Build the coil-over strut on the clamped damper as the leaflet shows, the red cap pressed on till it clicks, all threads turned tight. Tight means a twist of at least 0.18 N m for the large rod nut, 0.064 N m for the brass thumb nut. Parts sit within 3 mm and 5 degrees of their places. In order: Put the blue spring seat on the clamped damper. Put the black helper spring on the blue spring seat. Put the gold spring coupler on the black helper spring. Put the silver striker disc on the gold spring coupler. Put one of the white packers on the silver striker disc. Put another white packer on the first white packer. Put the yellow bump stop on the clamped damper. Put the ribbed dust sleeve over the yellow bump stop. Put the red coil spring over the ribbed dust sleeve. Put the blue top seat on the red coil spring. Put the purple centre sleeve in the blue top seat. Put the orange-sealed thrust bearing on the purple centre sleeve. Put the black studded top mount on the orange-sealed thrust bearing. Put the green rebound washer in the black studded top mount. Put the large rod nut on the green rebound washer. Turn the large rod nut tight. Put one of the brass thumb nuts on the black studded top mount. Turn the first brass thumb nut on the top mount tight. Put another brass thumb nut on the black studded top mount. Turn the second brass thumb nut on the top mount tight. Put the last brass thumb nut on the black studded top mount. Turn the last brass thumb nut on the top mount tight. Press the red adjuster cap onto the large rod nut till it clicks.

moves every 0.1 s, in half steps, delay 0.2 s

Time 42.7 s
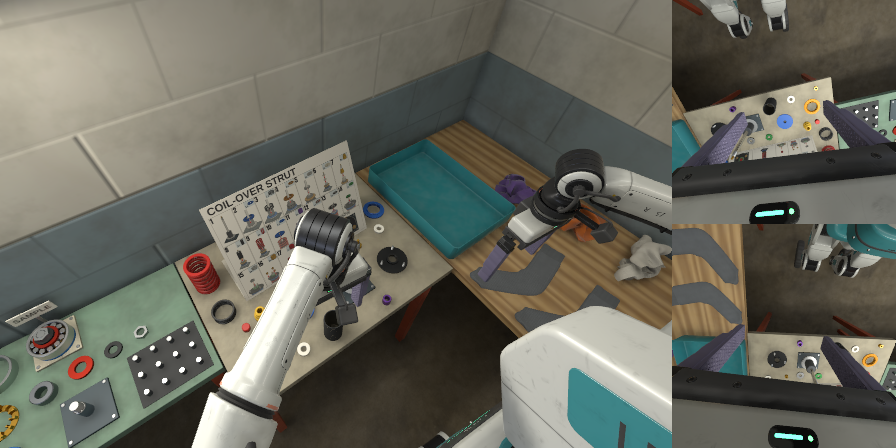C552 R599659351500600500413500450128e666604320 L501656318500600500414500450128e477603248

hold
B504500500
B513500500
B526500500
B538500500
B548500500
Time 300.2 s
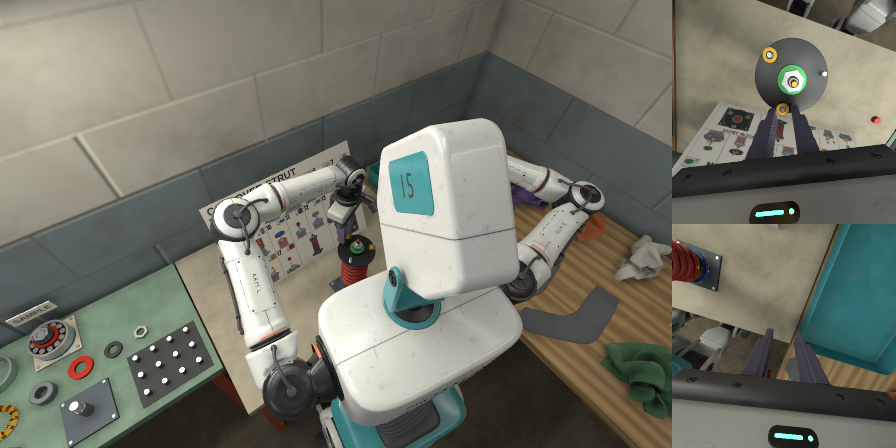C552 R586709424500600500569500572036e653655393 L513710402499600500460500408025e457632354

L506500491500392500500e512474493
L511500497500394500500e518474494
L511500499500428500500
L506500500500472500500
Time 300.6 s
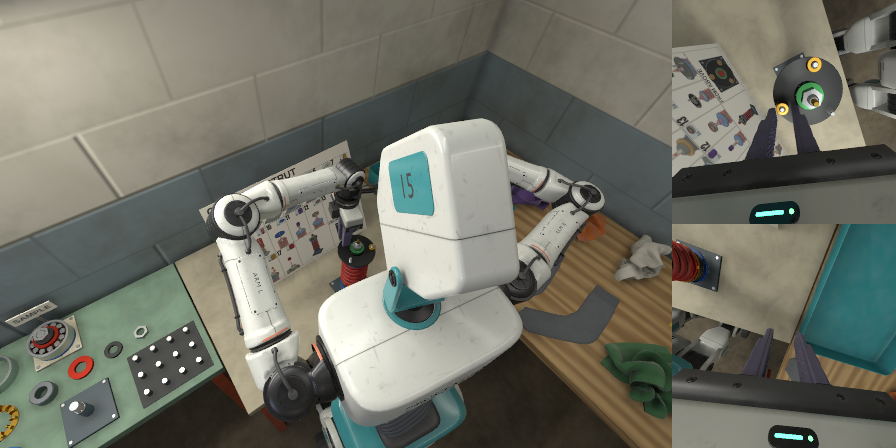C552 R586709424500600500569500572036e653655393 L513710400500600500540500409025e458626352

hold
L504500499500500498500
hold
L504500499500502500485
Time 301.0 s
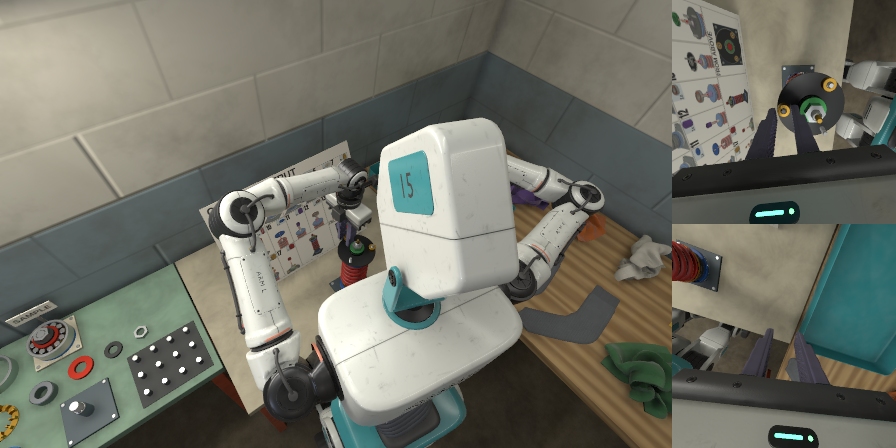C552 R586709424500600500569500572036e653655393 L514710400499600500568500426024e460624352

hold
hold
hold
L502500500499504498500
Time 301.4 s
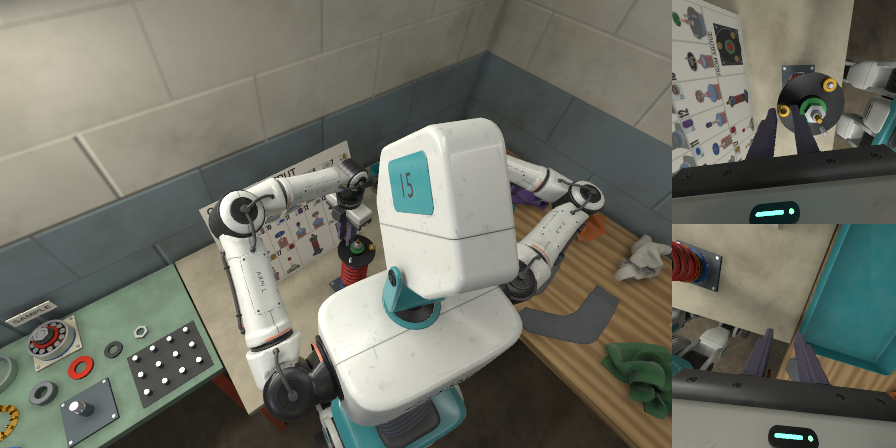C552 R586709424500600500569500572036e653655393 L514710400499600500568500427020e460623352

L501500502499538498500
L499500504500582498500
L500500506500604498500
L500500506500610500500e492524508
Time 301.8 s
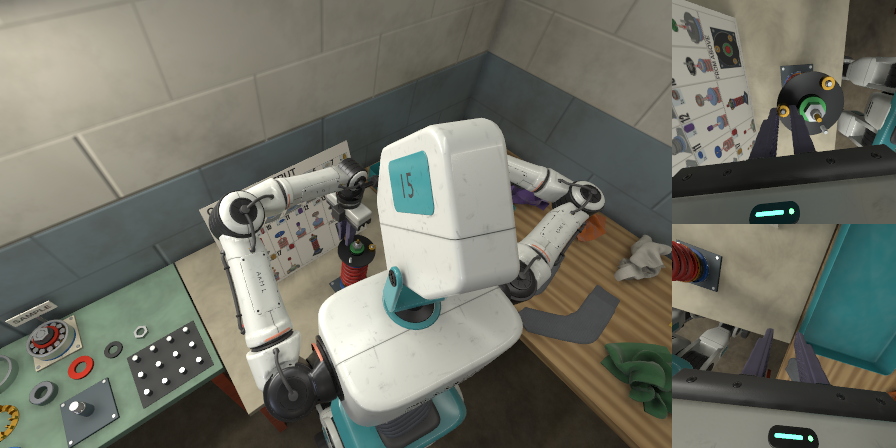C552 R586709424500600500569500572036e653655393 L514710400500600499559500419019e460625352

L502500507500610500500
L503500505498610500500
L505500505499612498500
L505500503500612500500e496520507
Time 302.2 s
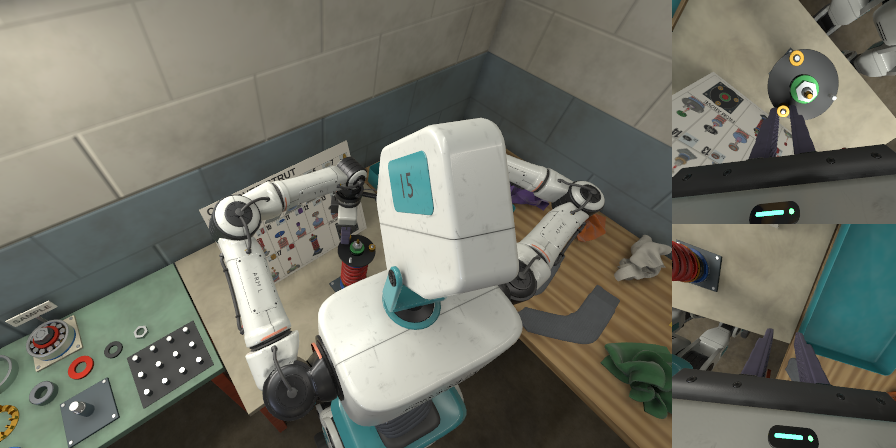C552 R586709424500600500569500572036e653655393 L514710402499600500484500401019e457630354

L508500502500610500500
L508500502498610500500
L508500500498610500500
L509500498498612500500
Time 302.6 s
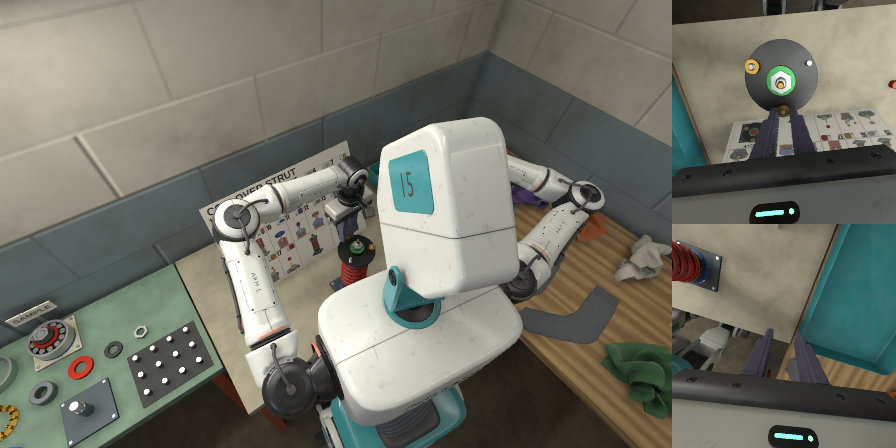C552 R586709425500600500569500572036e653654393 L515710403499600501417500445019e457635356

L507500498498612500500e501514504
L507500496500608500500
L505500497500572500500
L501500496498528500500
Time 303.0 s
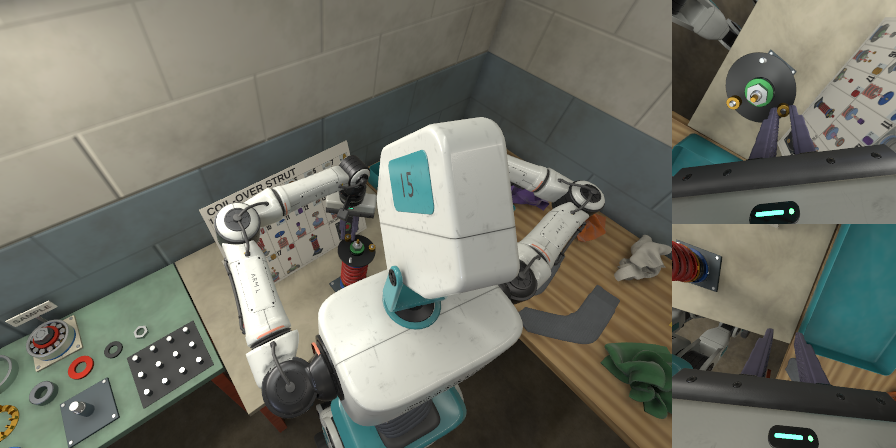C552 R586709424500600500569500572036e653655393 L516710403500600500403500524019e457639357

L500500498
hold
L500500498500500500510
L500500498500500500506
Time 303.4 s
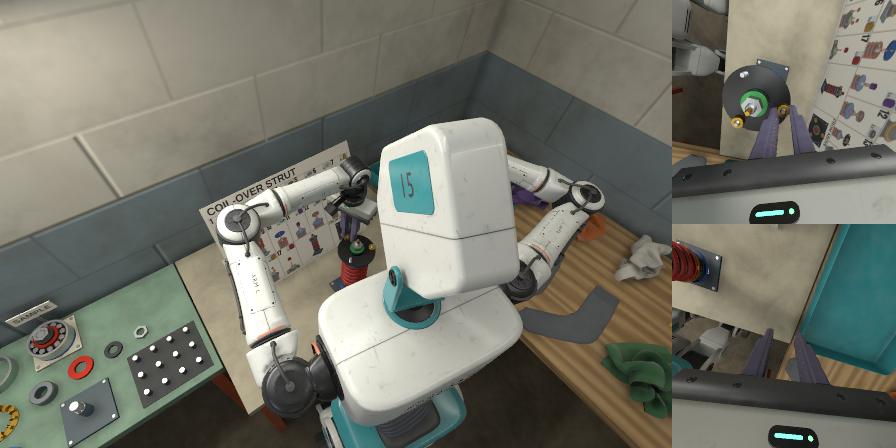C552 R586709424500600500569500572036e653655393 L517710403500600501416500554019e457641358

hold
hold
L500500500500496500500
L500500502498462500500
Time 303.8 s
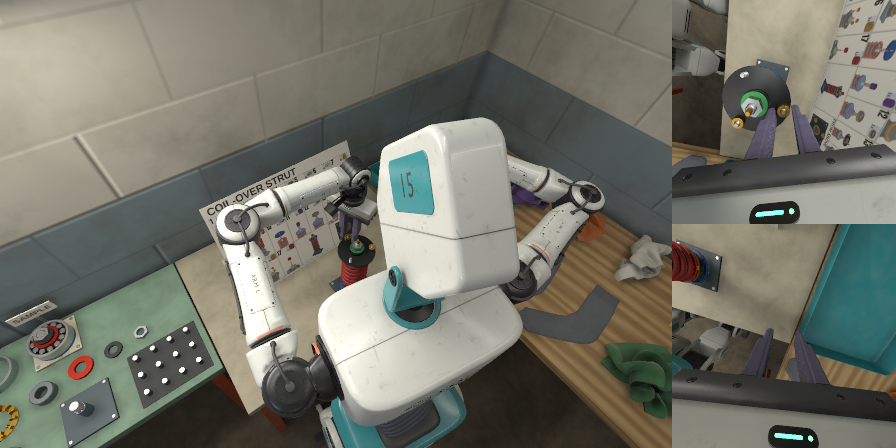C552 R586709424500600500569500572036e653655393 L516710403500600501416499554028e456641358

L496500509500420500500
L493500511500396500500
L491500504500392500500e501480494
L488498497500392500500e498476491
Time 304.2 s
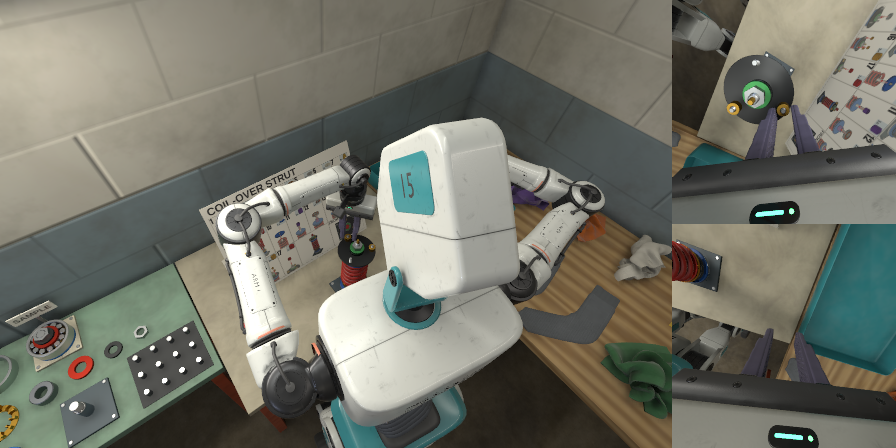C552 R586709424500600500569500572036e653655393 L516710404500600500402500517025e457640358

L489498495500390500500e496478491
L491500496500390500500e496480491
L491500494500392500500e496480491
L494500490500392500500e499476489
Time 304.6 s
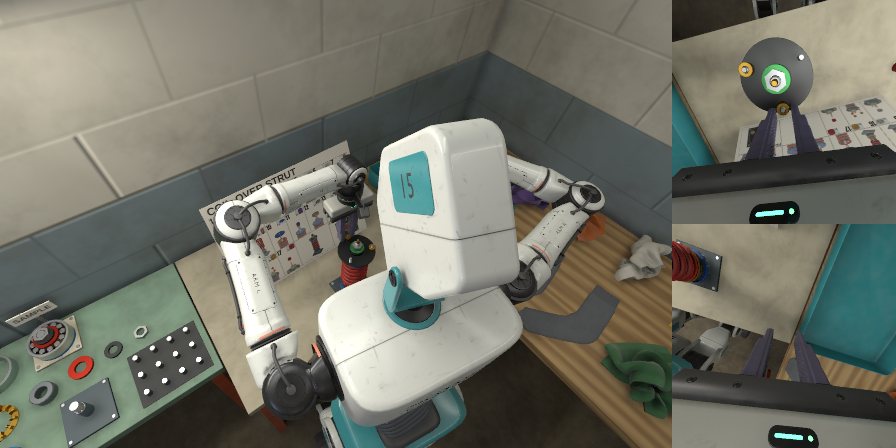C552 R586709424500600500569500572036e653655393 L514710404500600500421500439025e457636356

L497500489500390500500
L497500489500390500500
L501500490500392500500
L506500491500392500500
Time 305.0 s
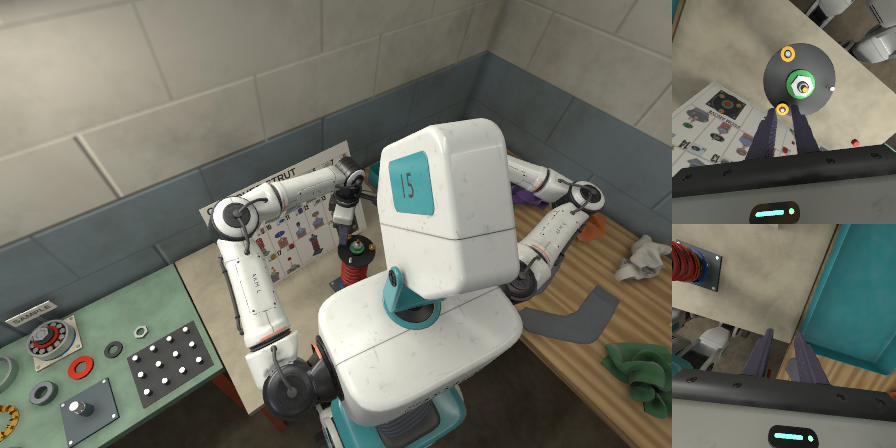C552 R586709424500600500569500572036e653655393 L513710402500600500490500400025e457631354

L512500495500394500500e520472495
L509500498500428500500e516478496
L506500500500470500500
hold
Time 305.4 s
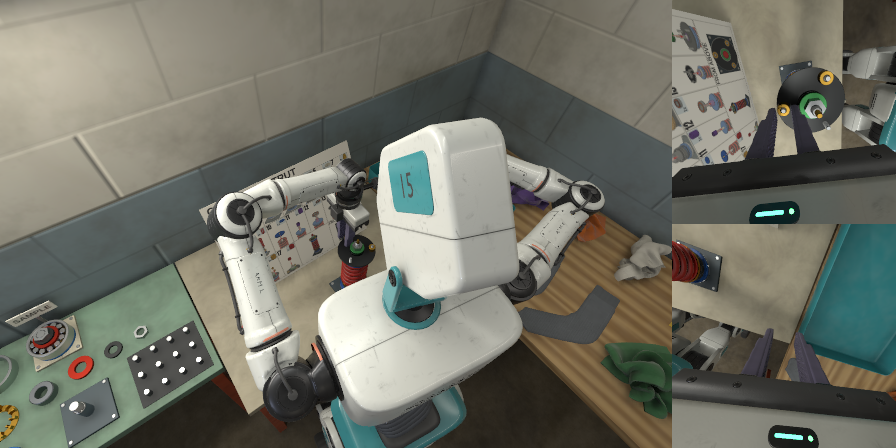C552 R586709424500600500569500572036e653655393 L514710400500600500563500422024e459625352

hold
L504500499500502498485
hold
hold
hold
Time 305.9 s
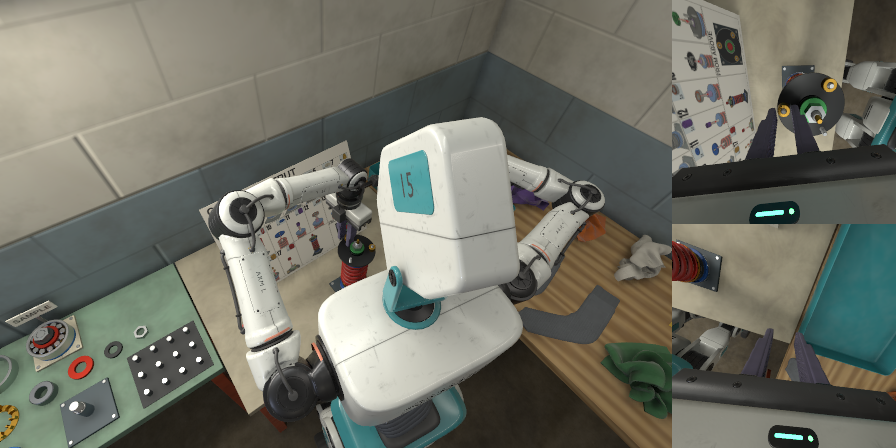C552 R586709424500600500569500572036e653655393 L514710400500600500568500427024e460624352

hold
hold
L502500500498504500500
L500500502498538500500
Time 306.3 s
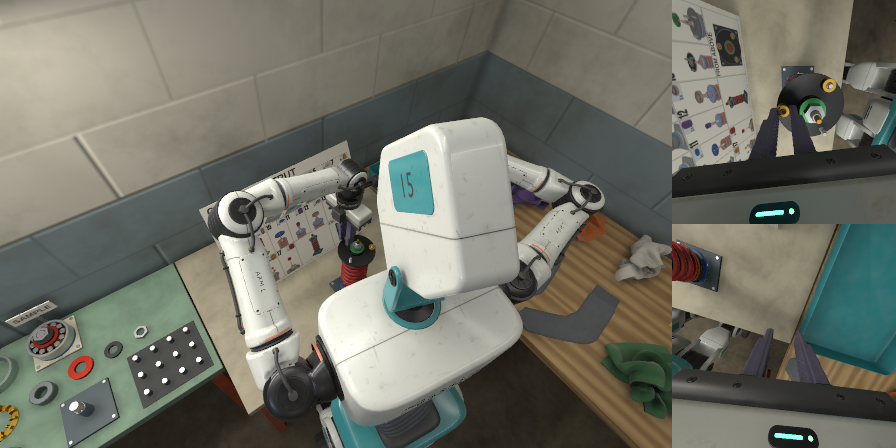C552 R586709424500600500569500572036e653655393 L514710400500600500568500427019e460624352

L499500504500582500500
L499500506500604500500
L500500506500610500500
L502500507500610498500e494522507
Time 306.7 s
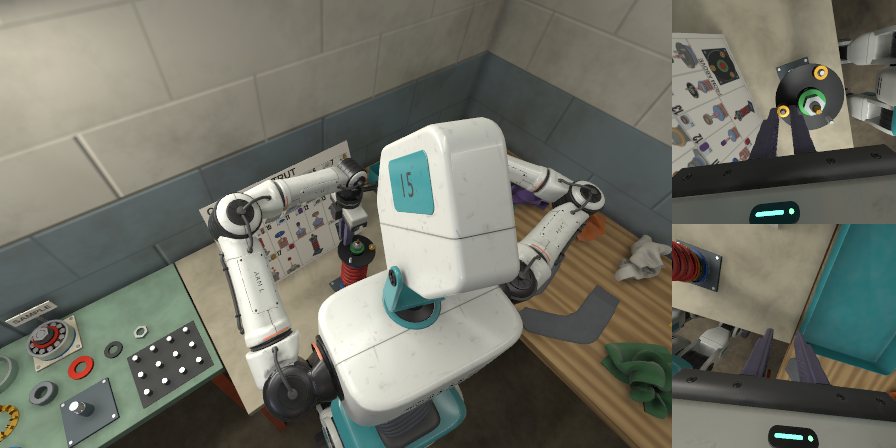C552 R586709424500600500569500572036e653655393 L514710401499600500534500406019e459627353

L503500505499610498500
L505500505500610500500
L505500503500610500500
L508500502500612500500
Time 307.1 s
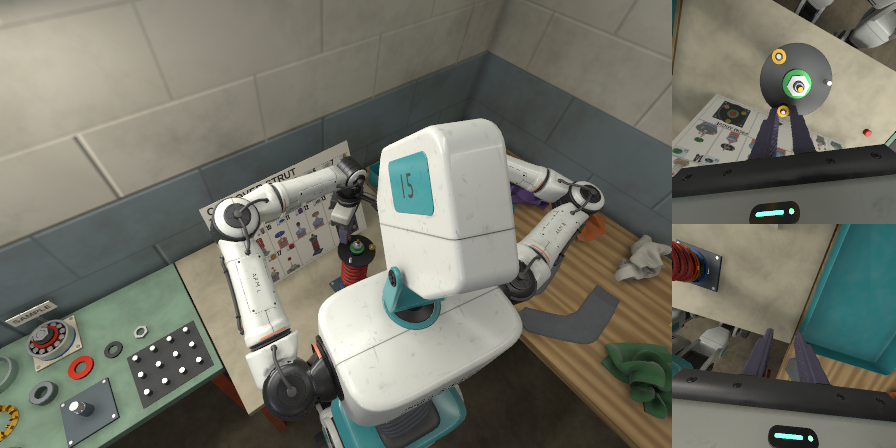C552 R586709424500600500569500572036e653655393 L514710402500600500455500411019e457632355

L508500502498612500500e500518506
L508500500498610500500e501512504
L507500498500610500500
L507500498500610500500
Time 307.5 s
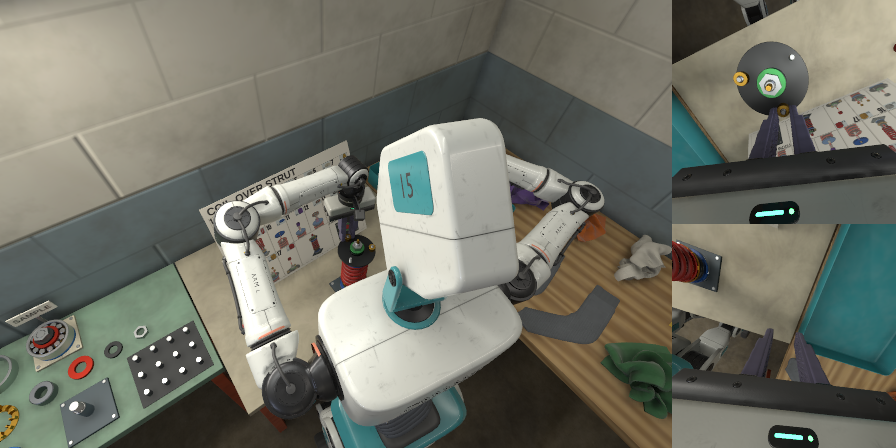C552 R586709424500600500569500572036e653655393 L515710403500600500404500473019e457637356

L507500496500608500500
L505500497500572500500
L501500496498528500500
L500500498
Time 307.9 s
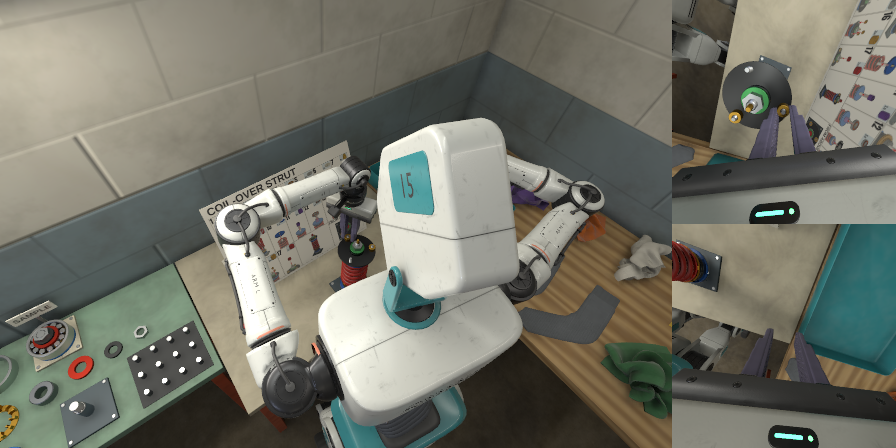C552 R586709424500600500569500572036e653655393 L517710403500600501413499549019e456640358

hold
L500500498500500500510
L500500498500500500506
hold
hold
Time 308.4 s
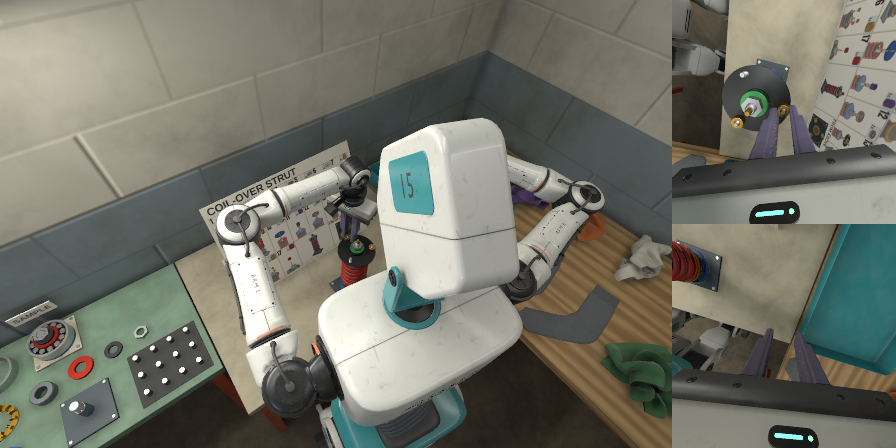C552 R586709424500600500569500572036e653655393 L517710403500600501416499554019e456641358

L500500498498496500500
L499500504500462500500
L496500509500420500500
L494498509500398500500e505482497
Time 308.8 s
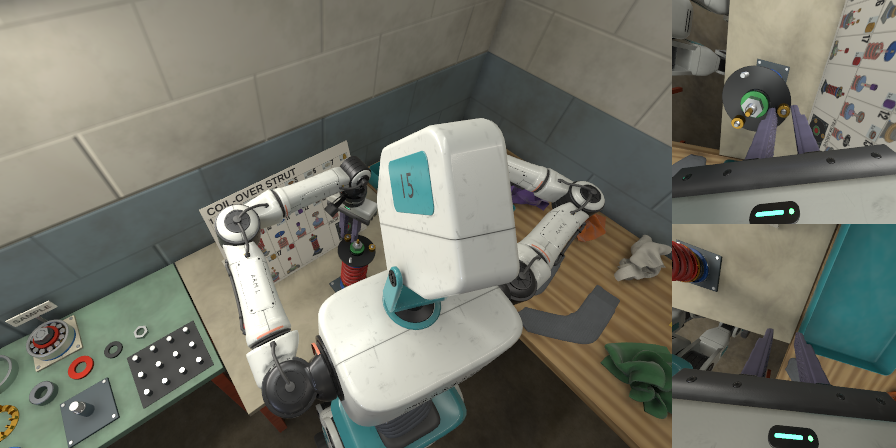C552 R586709424500600500569500572036e653655393 L517710403500600500415500553025e456641358

L491498504500392500500e501478494
L488500499500390500500e498480493
L488500497500390500500
L491500494500392500500
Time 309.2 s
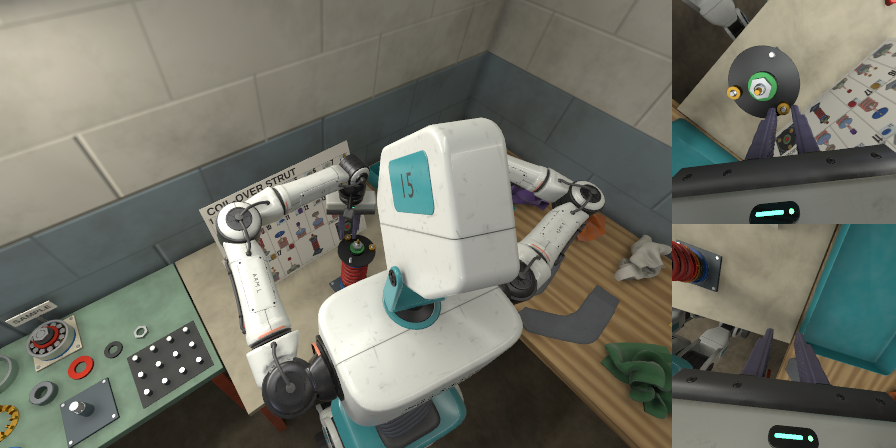C552 R586709424500600500569500572036e653655393 L515710404500600500401500487025e457638357

L492500492500392500500
L494500490500390500500
L494500490500390500500e501472488
L499500489500392500500e505470489
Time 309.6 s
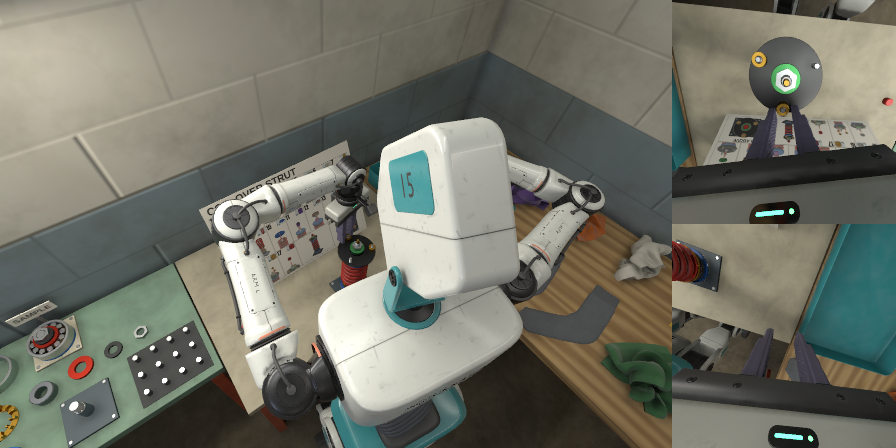C552 R586709424500600500569500572036e653655393 L513710403500600500442500418025e456634355

L501498488500392500500e507472489
L506500491500392500500e512474493
L511500497500394500500e518474494
L511500499500428500500
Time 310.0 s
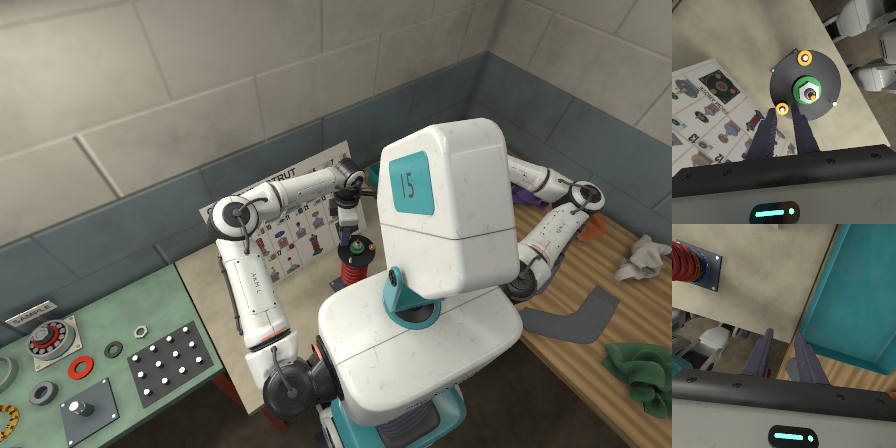C552 R586709424500600500569500572036e653655393 L513710401500600500521500402025e457628353

L506500500500470500500
hold
hold
L504500499500502498485
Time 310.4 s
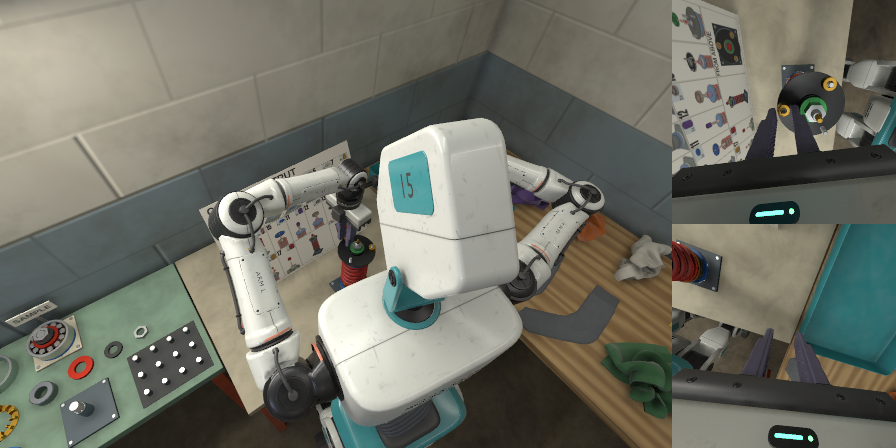C552 R586709424500600500569500572036e653655393 L514710400499600500568500427024e460624352

hold
hold
hold
L502500500
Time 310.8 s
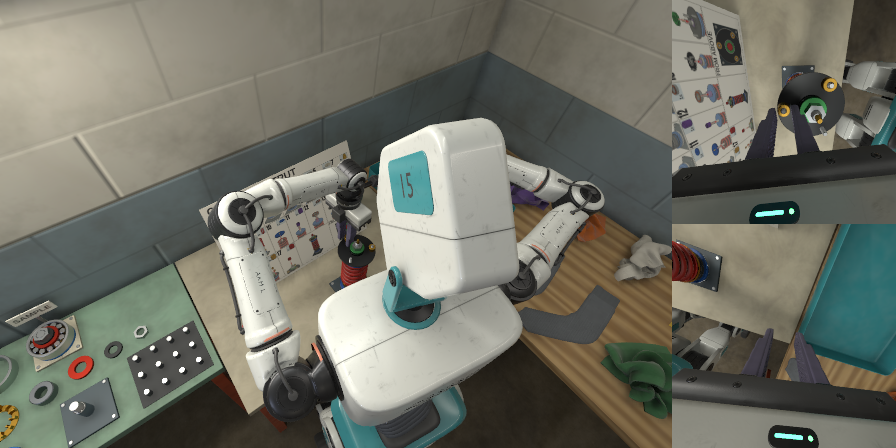C552 R586709424500600500569500572036e653655393 L514710400500600500568500427024e459624352

hold
L502500500500504500500
L501500502500538500500
L499500504498582500500
L500500506498604500500
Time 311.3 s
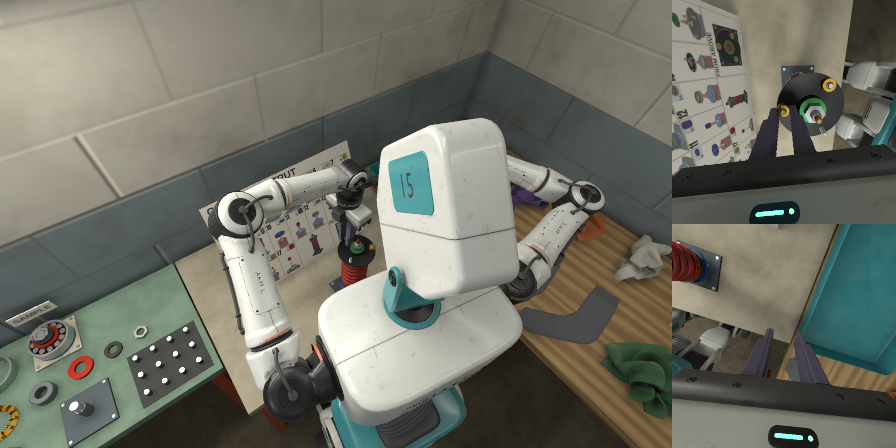C552 R586709424500600500569500572036e653655393 L514710400500600500567500426019e459625352

L500500506500610498500
L502500507500610498500e492522506
L505500505498610500500
L505500505500612500500
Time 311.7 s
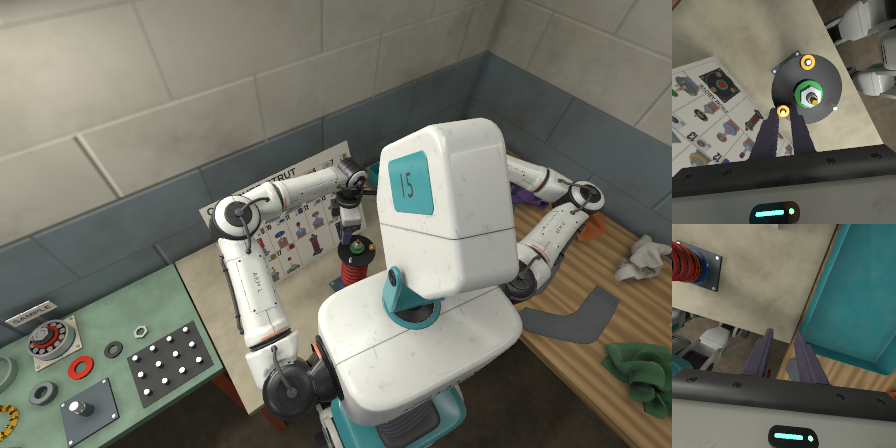C552 R586709424500600500569500572036e653655393 L514710401499600500505500400019e457630354

L507500504500612498500
L508500502498610500500
L508500500498610500500e500518506
L508500500498612500500e499514504
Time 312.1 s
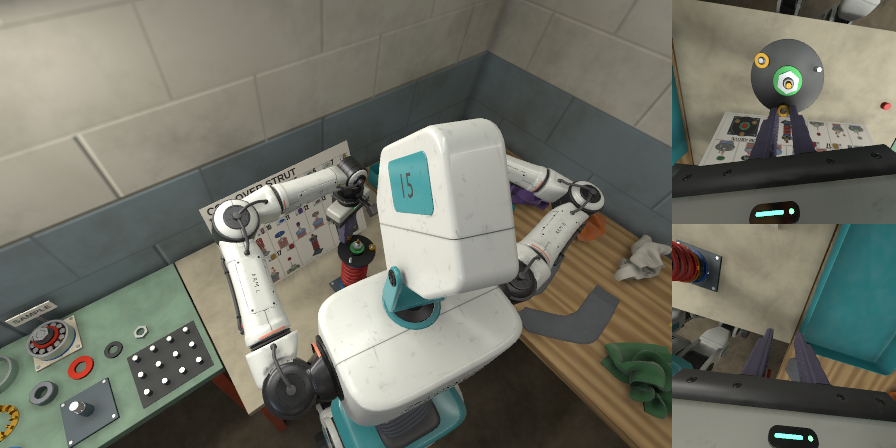C552 R586709424500600500569500572036e653655393 L514710403499600501430500429019e456635356

L509500498498612500500e500516506
L507500496498612500500
L507500496498608500500
L503500495498574500500
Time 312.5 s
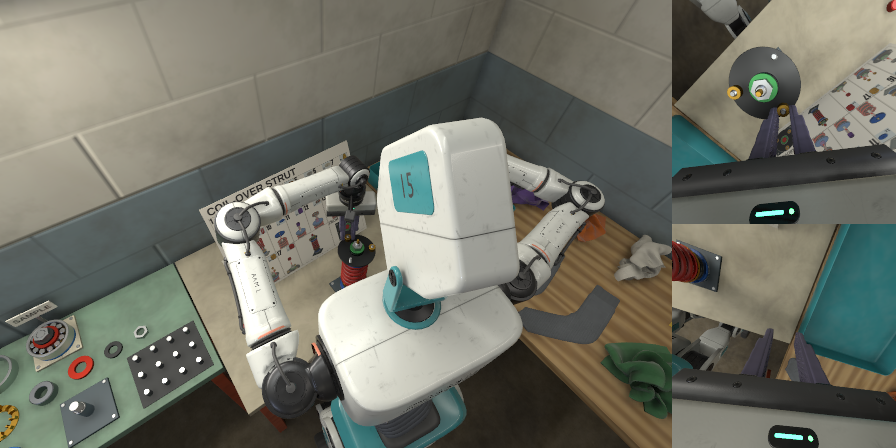C552 R586709424500600500569500572036e653655393 L516710403499600501400499503019e457639357

L501500496500530500500
hold
hold
L499500498498500500510
